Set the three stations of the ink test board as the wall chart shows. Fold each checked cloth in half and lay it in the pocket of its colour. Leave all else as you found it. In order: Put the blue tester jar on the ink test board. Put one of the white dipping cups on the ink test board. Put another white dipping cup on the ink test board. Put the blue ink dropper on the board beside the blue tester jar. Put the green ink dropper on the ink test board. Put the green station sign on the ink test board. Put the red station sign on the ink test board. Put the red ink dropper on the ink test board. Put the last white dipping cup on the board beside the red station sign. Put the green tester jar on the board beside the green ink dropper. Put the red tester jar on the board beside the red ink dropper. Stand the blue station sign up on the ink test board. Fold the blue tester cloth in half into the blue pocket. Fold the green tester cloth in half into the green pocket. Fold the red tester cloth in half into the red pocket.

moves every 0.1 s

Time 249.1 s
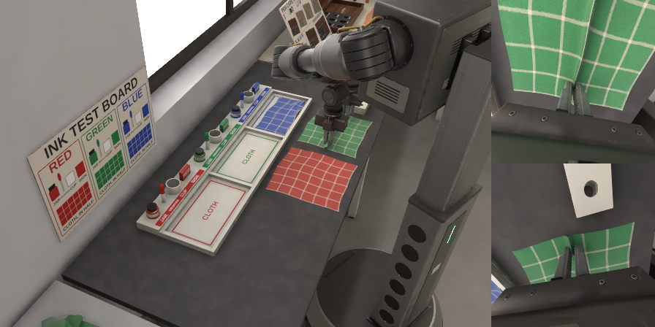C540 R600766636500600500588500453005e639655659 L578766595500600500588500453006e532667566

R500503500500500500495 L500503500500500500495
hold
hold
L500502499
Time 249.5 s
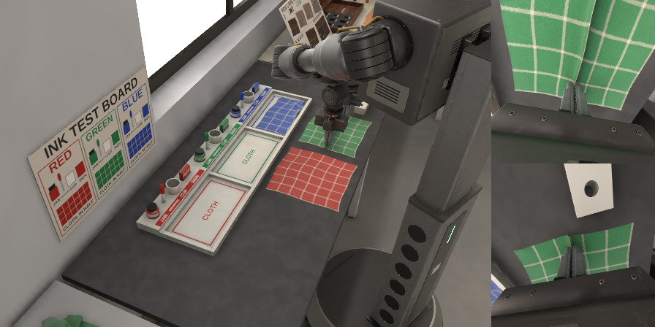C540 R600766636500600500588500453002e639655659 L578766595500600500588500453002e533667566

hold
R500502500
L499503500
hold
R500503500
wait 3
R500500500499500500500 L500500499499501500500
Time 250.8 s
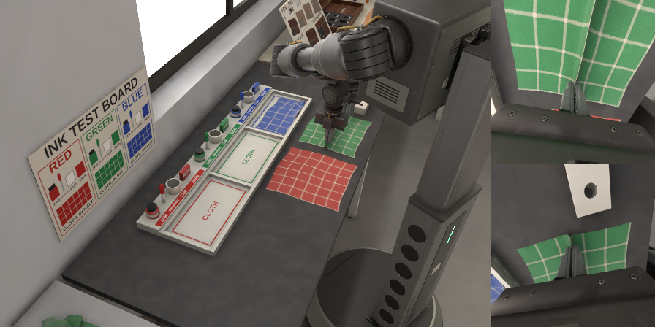C540 R600763636500600499588500453002e640654660 L578763595500600500588500452002e532666567

R500484500 L500484499
R500482500 L500482500
R501482500 L499482500
R501481500 L499481500
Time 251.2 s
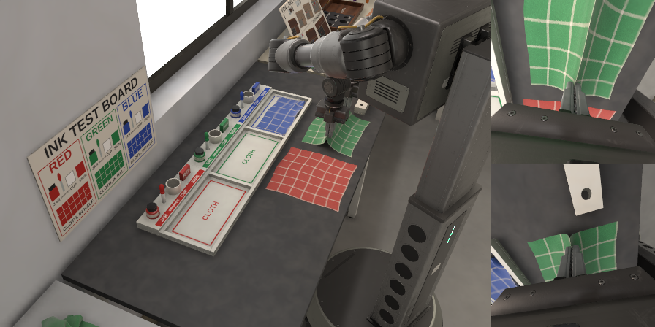C540 R600757636500600500588500453002e641649662 L577757595500600500588500452002e530662568

R500480500 L500481499
R500480500 L500481500
R500480501 L500480500e498481508
R500481500 L500480500e499475511
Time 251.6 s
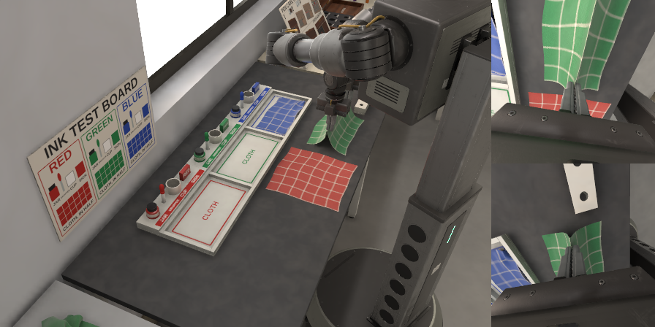C540 R600748636500600500588500453002e642644664 L577748595500600500588500452002e528657569

R500481500 L500480500e498477509
R501481500 L500481500e499478508
R500480500 L500481499e499475508
R500481500 L500481499e499477507
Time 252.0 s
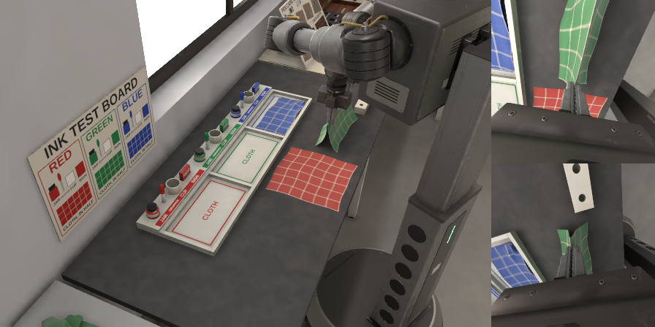C540 R600741636500600500588500453002e643639665 L577741595500600500588500452002e527647573

R500480500500500500500e501485503 L500480499
R500480500e501484503 L500480500
R500480501e501483503 L500480500e499480504
R500483500e501486502 L500482500e500479505
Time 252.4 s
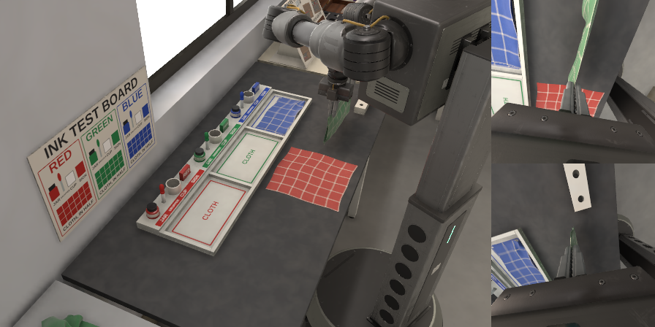C540 R600733637500600500588500453002e643633666 L578733595500600500588500452002e526640574

R500484500 L500484500e501478505
R501488500 L500488500
R500490501 L500490500
R500495500
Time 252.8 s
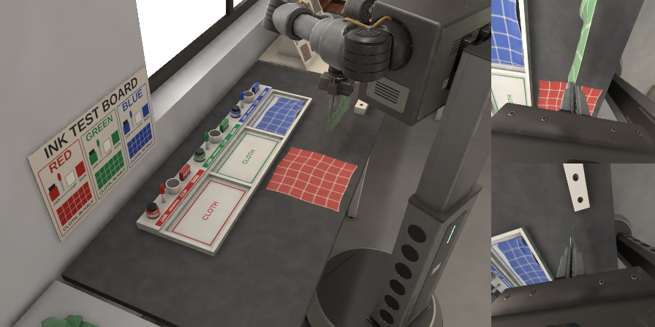C540 R600728637500600499588500453002e644629667 L578728595500600500588500452002e526634576

hold
hold
hold
hold
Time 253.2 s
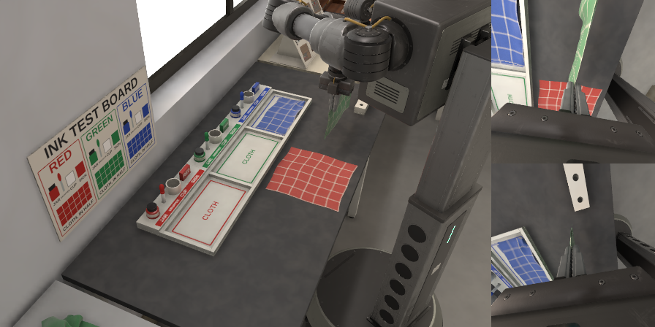C540 R600728637500600499588500453002e644629667 L578728595500600500588500452002e526633576

hold
hold
hold
hold
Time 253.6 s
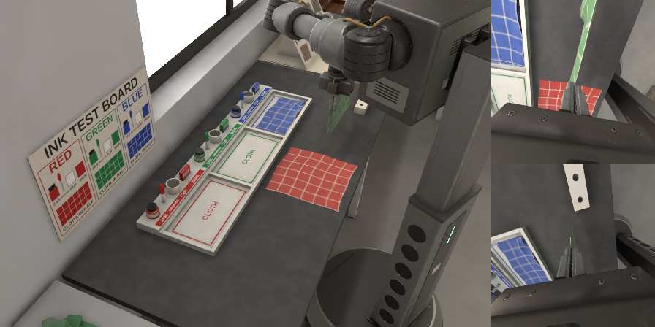C540 R600728637500600499588500453002e644629667 L578728595500600500588500452002e526633576

hold
hold
hold
hold
B500500506
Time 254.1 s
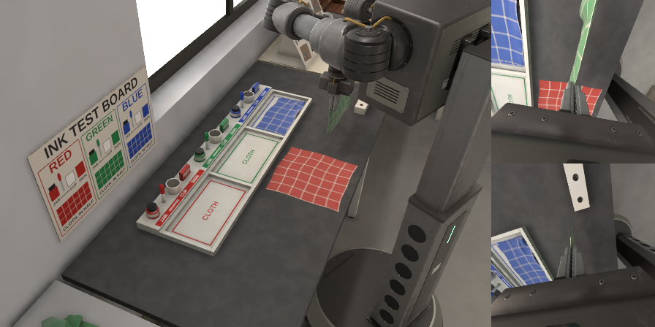C540 R600728637500600499588500453002e644629667 L578728595500600500588500452002e526633576

B500500518
B500500534
R498499499 L498500498 B500500549
B500500560
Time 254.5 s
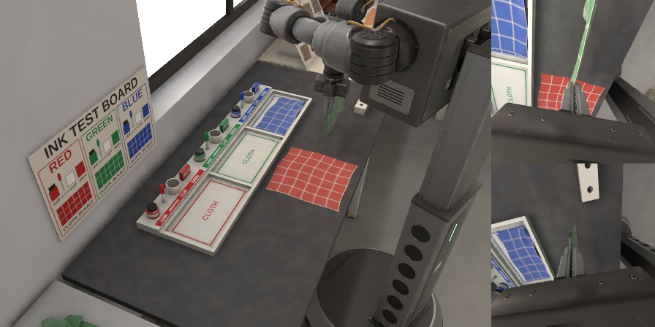C540 R590728634500600499592500461002e631629668 L571728590500600499592500460002e522633566

B500500568
R499500499 B500500572
B500500573
B500500569
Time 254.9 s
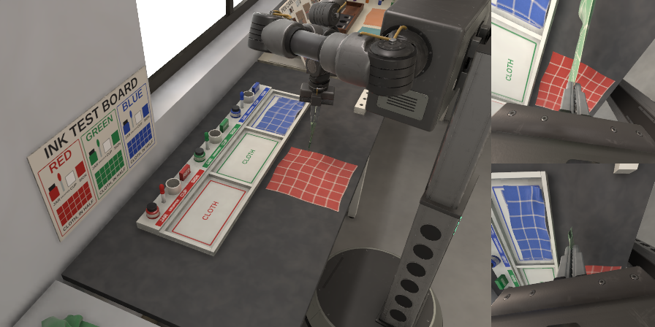C540 R567728623500600499598500480002e599629664 L558728576500600500598500480002e514633543

B500500562
B500500553
B500500540
R501500501 B500500525
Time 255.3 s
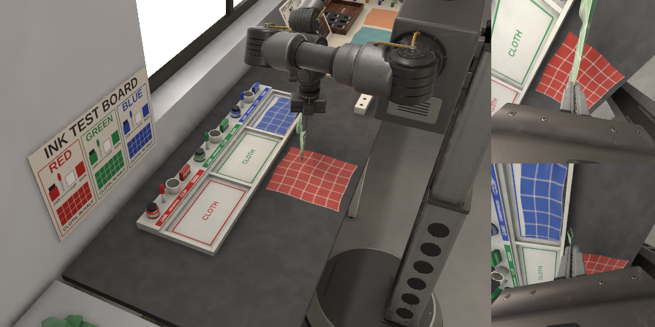C540 R551728611500600500600500496002e577629658 L549728564501600500600499496002e512633524

R502500502
L501499502
hold
hold
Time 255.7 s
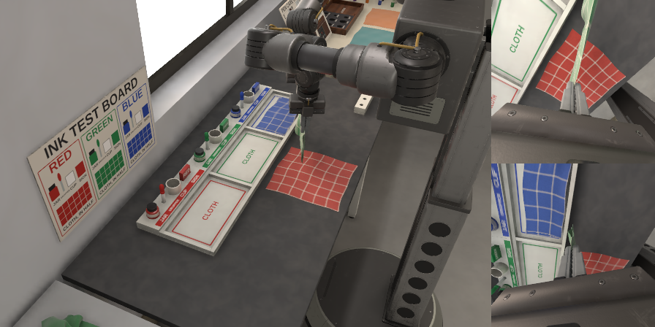C540 R550728610500600499600500498002e575629657 L549728563500600500600500498002e512633523

hold
hold
hold
R497500499500501501500 L496500499500501501500
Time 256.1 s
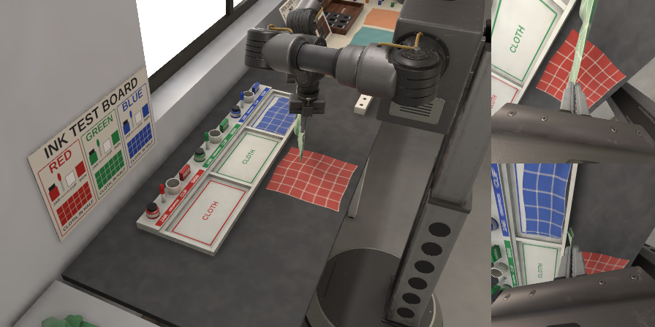C540 R550728610500600500600500498002e575629657 L549728563500600500600500498002e512633523

R493499499501502503500 L490500499500502503500
R487499497501503504500 L482501497500503504500
R482500496501504505500 L476501496501503505500
R477500494501505507500 L469500495501504507500
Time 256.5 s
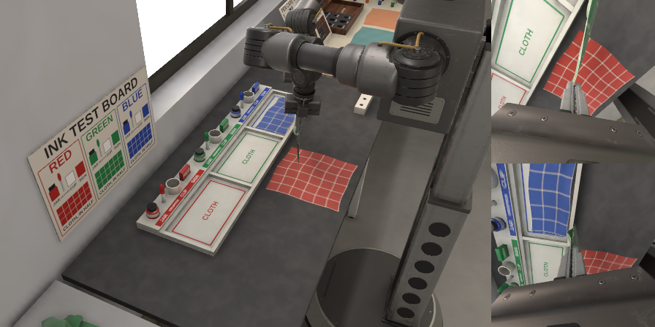C540 R546728610496600500600504494002e573629656 L543728562496600500600504494002e511632521

R473500494501506508500 L464500495501506509500
R470500494501506509500 L459500495501507510500
R468500494501507510500 L456500495501507510500
R467500493501507511500 L455500495501507510500e492492488
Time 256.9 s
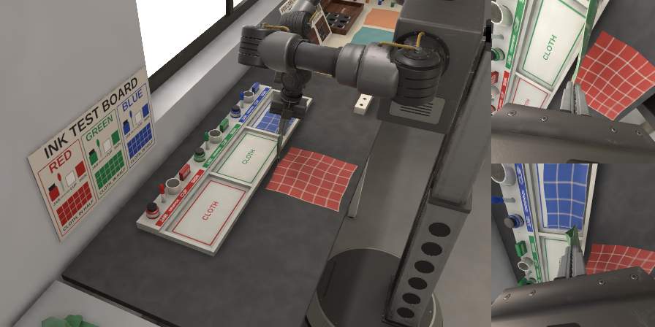C540 R536728608486599502598514487002e570631653 L530728561485599502598515487002e508629517

R467500494502507511500 L455500496502507510500e493491489
R468500494502507511500 L455500496502507510500
R468500494502507510500 L455500497502507510500
R468500495503507510500e487503484 L456500498503507510500
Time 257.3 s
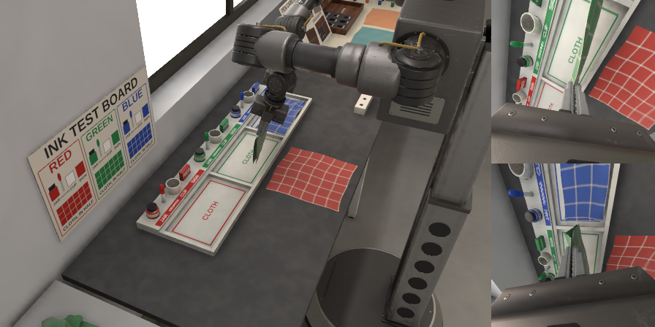C540 R521728605471595507593530477002e566633648 L510729559471596507593530477002e504627512

R468500496503508510500 L457500499503507511500
R469500496503508511500 L457500499503508511500
R469500496503507510500 L457500500503508510500
R469500497504507510500 L458499502504508510500
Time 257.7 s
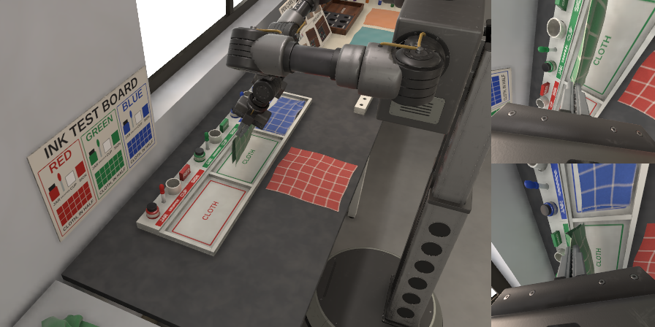C540 R509729604460590515585543469002e562635642 L493729559460590514585543469002e501627506

R470500498504507510500 L459500502504507510500e491508478
R472500499504506509500 L464500502504505509500
R475500501503504508500 L469500502504504507500
R480499502503502506500 L477499503503502506500
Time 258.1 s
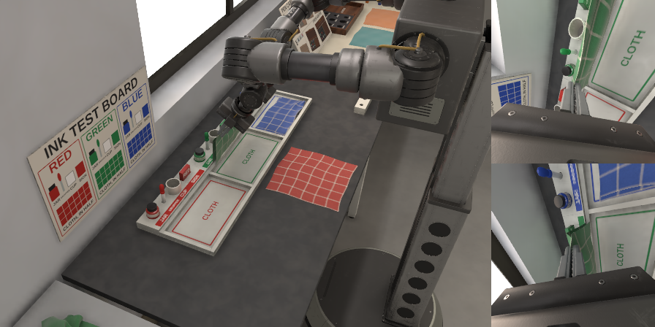C540 R497729603451584523577554465002e558638635 L478729560451584522577554465002e499629499

R485500503502500505500e496500494 L484500503502501505500e499507492
R491500502 L491500503e499511493
R494500502501500502500 L494500502501500502500e498509492
hold
